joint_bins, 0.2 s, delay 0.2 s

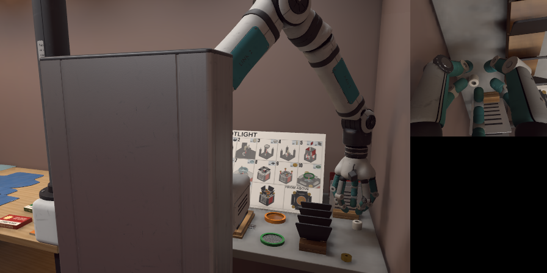R joints 39 37 101 0 41 -67, 485 -341 898, 0 0 -100, 88 48 0, 40, tips 0 -28 147, 26 -8 147, 17 23 147, -16 23 147, -26 -8 147. Torso joints 703. Base. Camera -491 -257 1262, 92 35 -17, 36 -93 -1

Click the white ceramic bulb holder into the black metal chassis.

126 146 108 128 130 97 65 128 128 128 128 128 128 128 128 128 128 128 128 128 128 128 128 128 128 128
